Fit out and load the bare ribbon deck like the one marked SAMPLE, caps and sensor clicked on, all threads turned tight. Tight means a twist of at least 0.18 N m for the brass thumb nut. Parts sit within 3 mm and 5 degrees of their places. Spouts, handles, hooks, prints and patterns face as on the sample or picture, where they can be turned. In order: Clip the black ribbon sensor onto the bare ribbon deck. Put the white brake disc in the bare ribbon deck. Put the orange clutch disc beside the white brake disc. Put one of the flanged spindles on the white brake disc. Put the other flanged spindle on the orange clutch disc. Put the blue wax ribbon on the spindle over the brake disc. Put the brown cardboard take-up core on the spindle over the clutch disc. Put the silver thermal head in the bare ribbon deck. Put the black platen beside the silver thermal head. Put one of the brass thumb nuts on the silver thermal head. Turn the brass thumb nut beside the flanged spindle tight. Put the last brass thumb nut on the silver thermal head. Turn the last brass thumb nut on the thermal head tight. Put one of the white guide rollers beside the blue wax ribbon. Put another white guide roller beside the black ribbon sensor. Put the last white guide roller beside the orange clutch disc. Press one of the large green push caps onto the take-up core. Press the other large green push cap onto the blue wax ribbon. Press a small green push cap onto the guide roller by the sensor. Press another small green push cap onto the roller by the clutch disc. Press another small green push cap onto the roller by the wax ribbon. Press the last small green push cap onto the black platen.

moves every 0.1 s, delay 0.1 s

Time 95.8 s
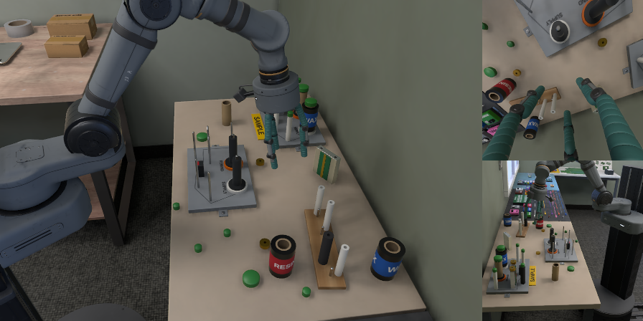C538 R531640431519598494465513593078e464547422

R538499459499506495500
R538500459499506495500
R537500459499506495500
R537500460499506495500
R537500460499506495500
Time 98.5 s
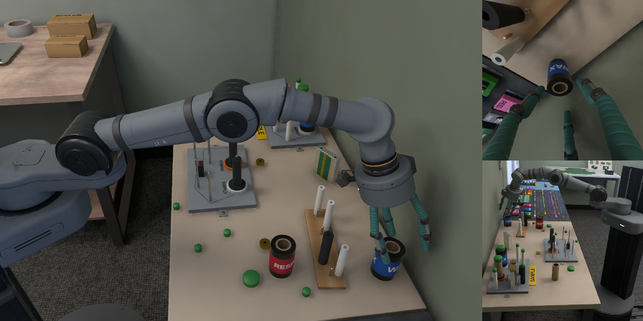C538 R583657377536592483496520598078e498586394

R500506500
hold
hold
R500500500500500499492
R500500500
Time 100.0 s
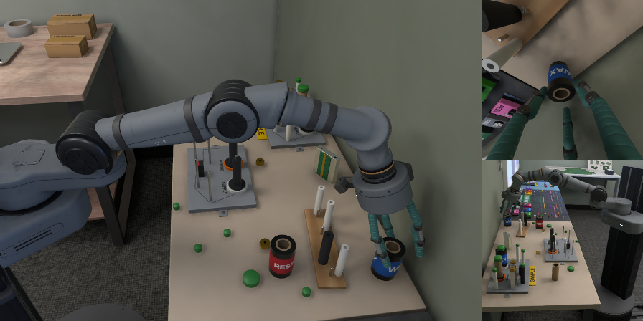C538 R583659377537591483497520598063e497586394

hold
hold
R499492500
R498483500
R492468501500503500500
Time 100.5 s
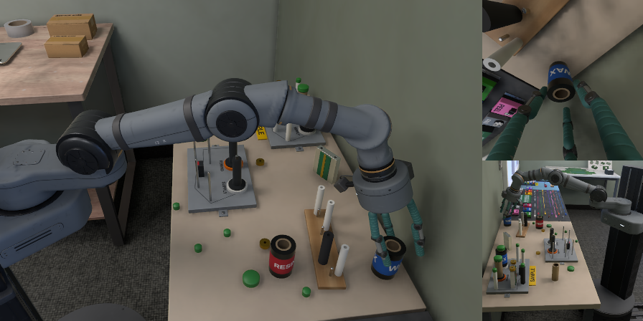C538 R583656377537591483497520598063e497584394

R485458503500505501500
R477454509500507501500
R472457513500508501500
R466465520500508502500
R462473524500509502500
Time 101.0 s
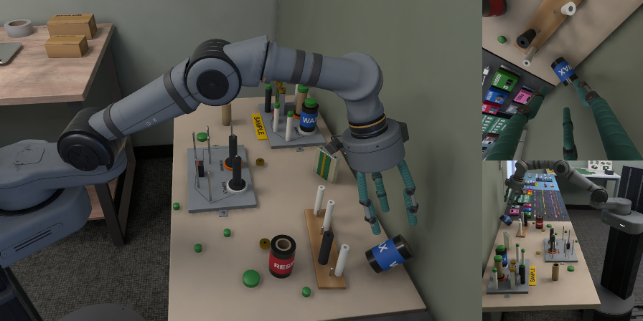C538 R571634383534592479508519598059e487565401

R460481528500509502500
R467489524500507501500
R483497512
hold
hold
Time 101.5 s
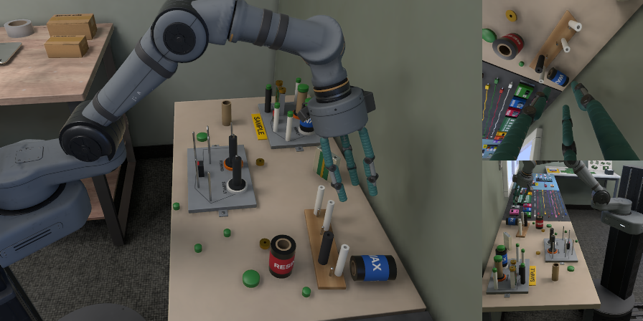C538 R558629392532592476517519597052e477555409

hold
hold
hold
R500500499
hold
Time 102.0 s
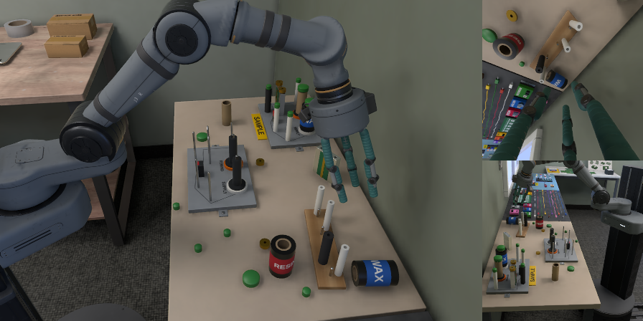C538 R558629392531592476517519597052e477555409

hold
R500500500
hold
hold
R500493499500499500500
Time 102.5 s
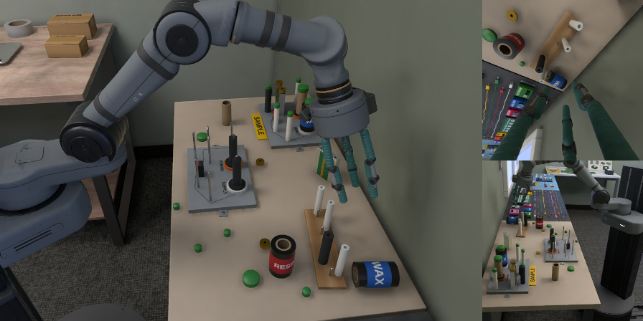C538 R558629391531592476517519597052e477556409

R502487498500497501500
R507491491500491502500
R512502484501486503526
R516511478501483504500
R517516477501481504500
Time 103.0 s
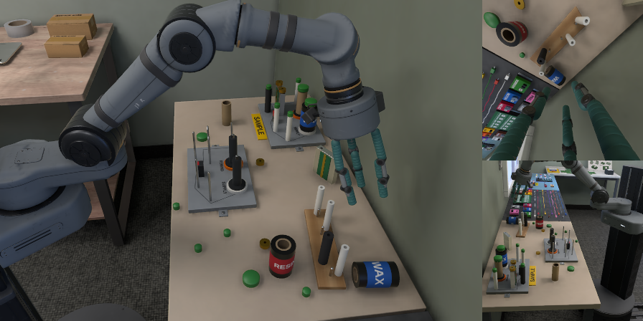C538 R563627386531594483498519598059e481559401

R517520478502480503500
R517523478502481503500
R519529479501481502500
R520536481501481501500
R518543485501484500500
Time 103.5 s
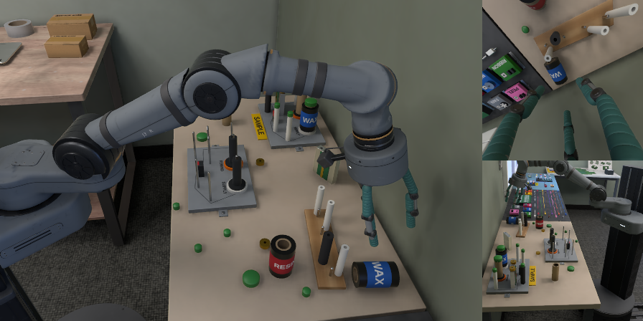C538 R572642374529596496463515592078e492574386

R516546490501488500500
R511538496501492500500
R506526499
R502511500
R500503501
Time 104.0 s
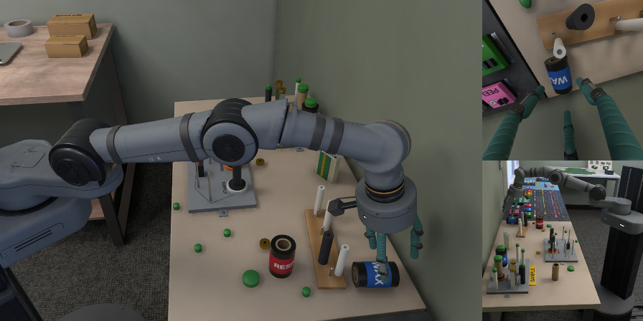C538 R577658371529596501452514586078e497587380

hold
hold
hold
hold
R500507500
R500514500
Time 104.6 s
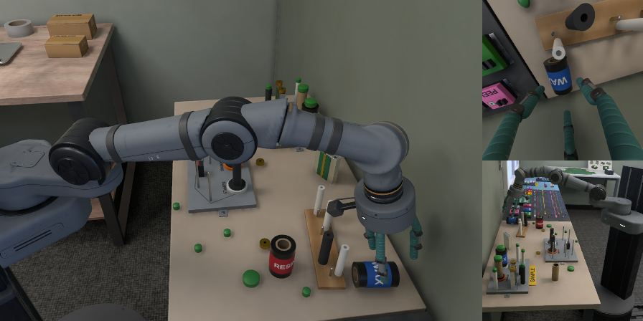C538 R577659372529596501452514586078e497587381

R500519500
R500520500500500500492
R500519500
R501515500
R500508500
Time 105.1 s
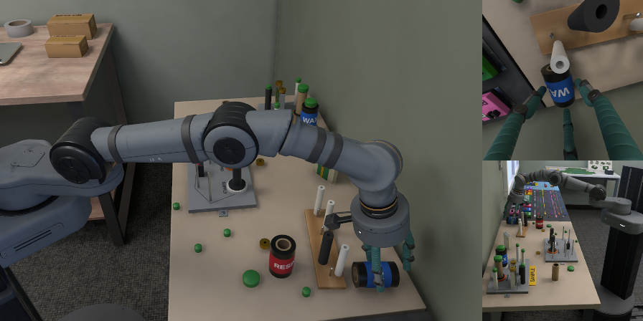C538 R577669371529596501452514586070e498590381

R500503500
R500500500
R500500500500500500482
hold
R500500500
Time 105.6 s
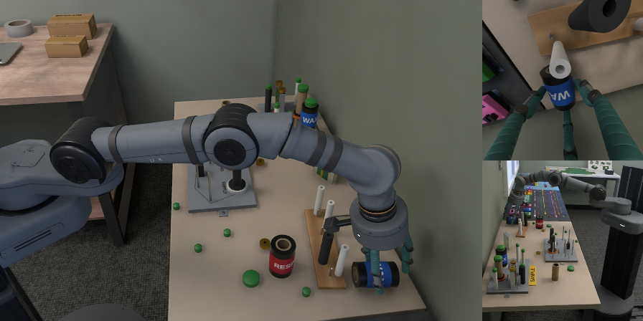C538 R577670372529596501452514587067e498590381

hold
hold
hold
hold
hold
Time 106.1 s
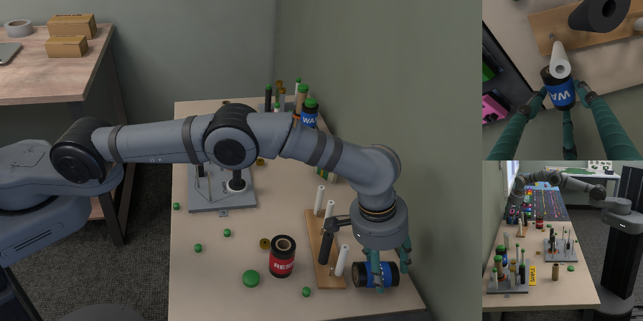C538 R577670372529596501452514587063e498590381

R500492500
R499482500
R498465500
R495453501
R493449501
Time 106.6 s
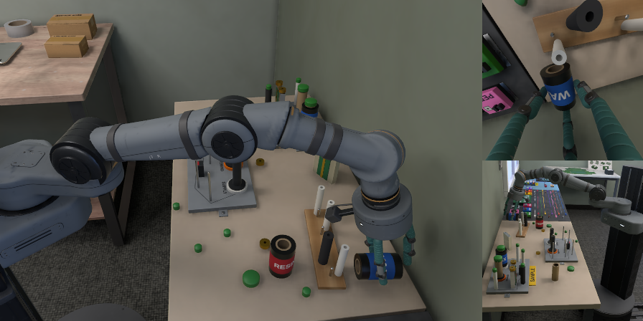C538 R576657372530596501452514587063e496584381

R491453502500503501500
R484458506501509502500
R476462512502515503500
R472471520501518504500
R472481527501518505500
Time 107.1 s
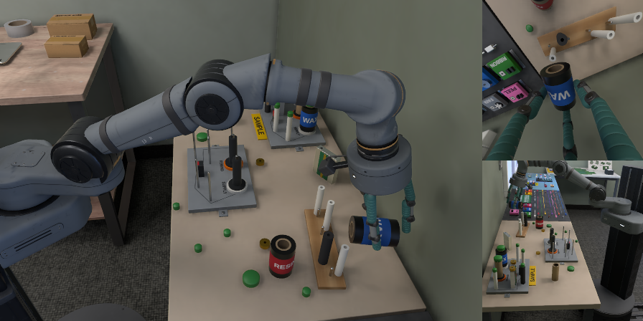C538 R567636377526596497469511594063e489569387

R473492532501519505500
R474498534500519504500
R474500536500519503500
R474499536500519503500
R474499535500519503500
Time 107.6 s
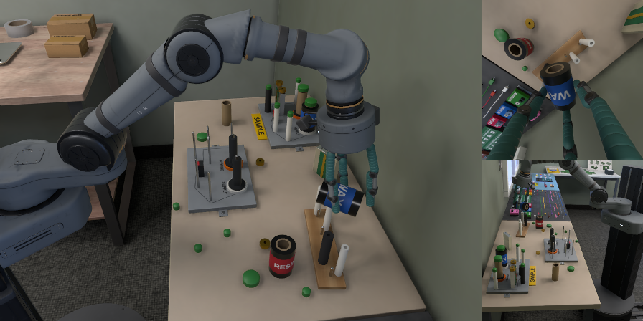C538 R553634395518598490502509600063e481558403

R474500534499519503500
R474500535499519502500
R474500535499519502500
R475501535499519502500
R476503533498519502500
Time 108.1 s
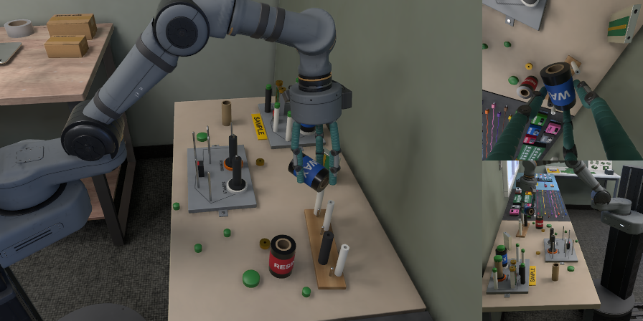C538 R539634413510598483536512592063e474554418

R478507531498519501500
R479512529498519501500
R481518525498519501500
R484524522498519500500
R487533518497519500500
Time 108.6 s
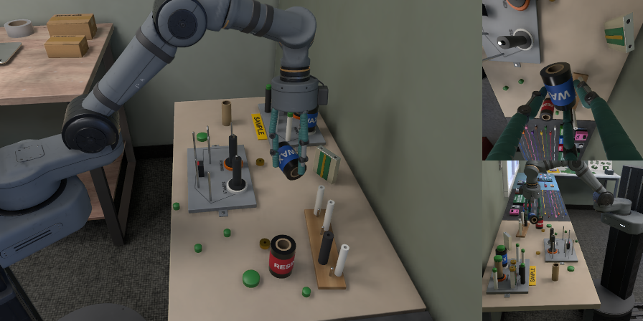C538 R529642428502597477566516573063e473557430

R489540514497518499500
R494546508497517499500
R497547504497515499500
R500538501498510499500
R500525500499505499500
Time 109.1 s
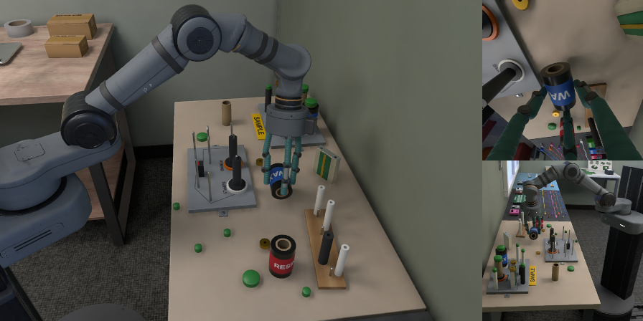C538 R526665432495596471584520550063e479569438

R499512500500502499500
R499505500
hold
R500500500
R500500500
hold
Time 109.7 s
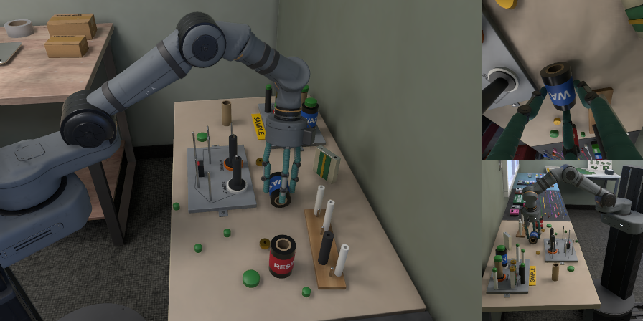C538 R526669432495596471585519549063e480571438

hold
R500502500500501500500
R501505501500501500510
R501504501500501500509
R500501500500500500500
hold
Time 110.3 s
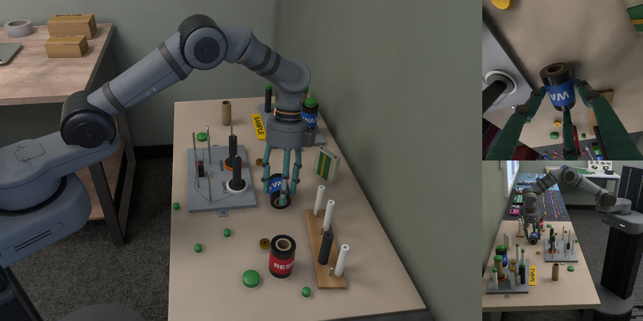C538 R526670432495595471586519547072e481572438

hold
hold
R500493501
R500485501502501500500
R500482501506505499500
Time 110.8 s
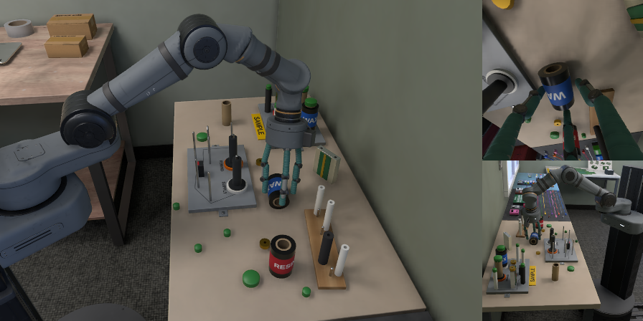C538 R526668432495596471586519548072e480570438

R500484500510509498506
R500490501512511498500
R500494502513512498500
R499496502513513498500
R500496501513513499500
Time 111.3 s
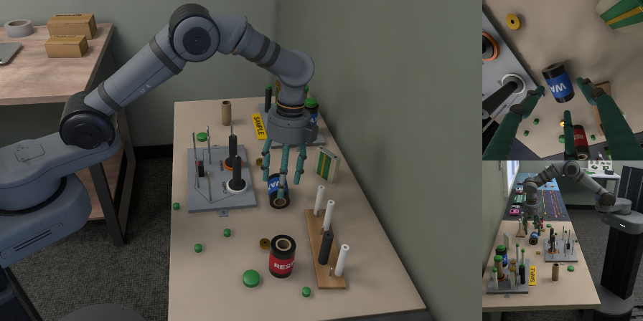C538 R526662433495599491594507534078e477563429

R500496501514512500500
R500496501514512500500
R499496502513512501500
R499496502513512502500
R500496502514512502500
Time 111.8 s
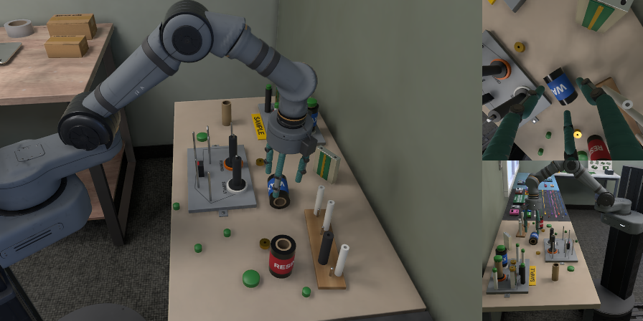C538 R526660434496599516599502513078e477560419

R500496502514512503500
R499495502514512504500
R499495502513511504500
R500496501513511504500
R499496502514511505500
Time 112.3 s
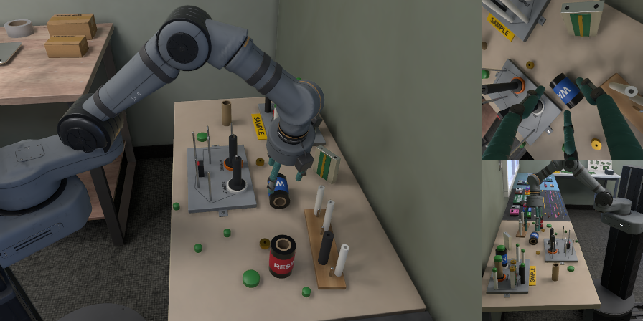C538 R526657435497591541599507492078e478560409

R500495502514511506500
R500495502514510506500
R499495502513510506500
R499495501513510507500
R499494501514509508500
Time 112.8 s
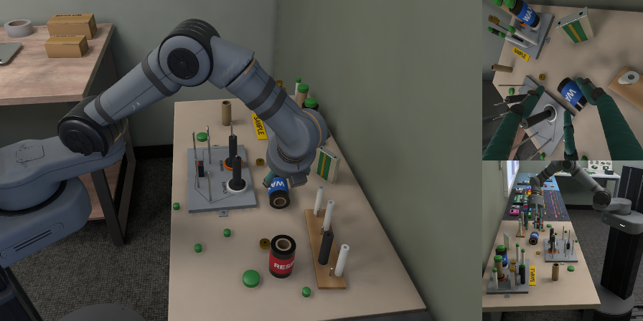C538 R526654436499578563595521476078e481563400

R500495501514509508500
R500496501513508508500
R499499502511506507500
R500505501506503504500
R500511501502501501500
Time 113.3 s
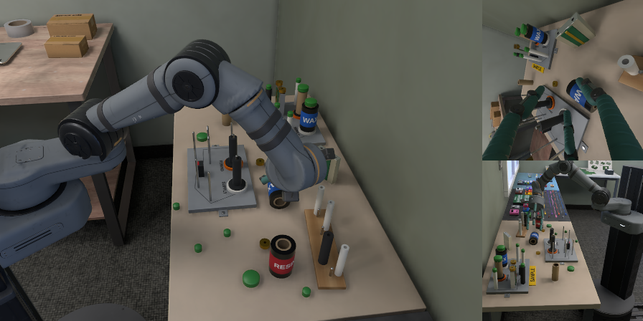C538 R526653437499562579587540470078e484569392

R500509501
hold
hold
hold
hold
R500505500500500501500
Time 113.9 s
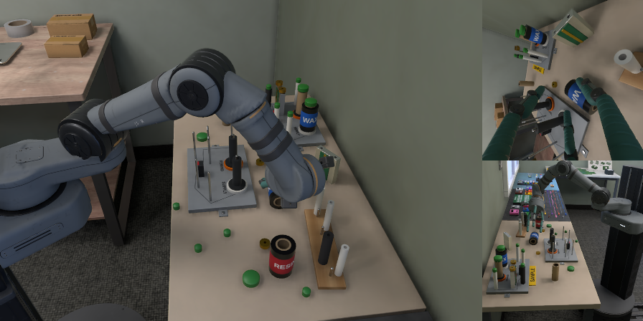C538 R526655437499561579587540470078e485571392

R500510501501501501500
R500514501501501501500
R500516500
R500517500
R500516500
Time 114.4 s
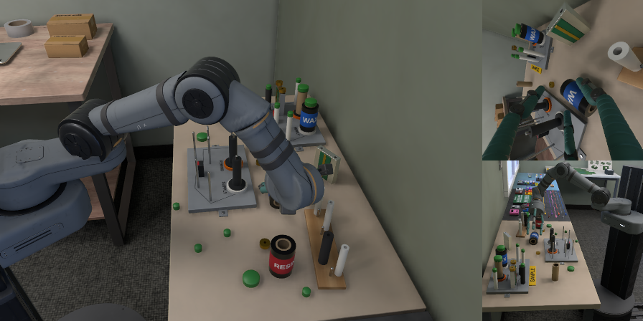C538 R526662437499560580586542470078e488576391

R500514500
R500511500499500500492
R500507500
R500503500500500500500
hold
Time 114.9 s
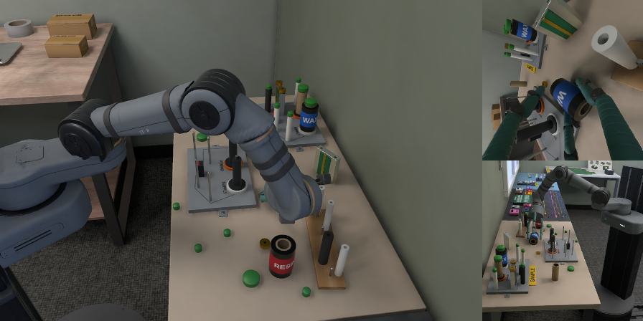C538 R526668437499561579586541470071e489579390

hold
R500500500500500500482
hold
hold
hold
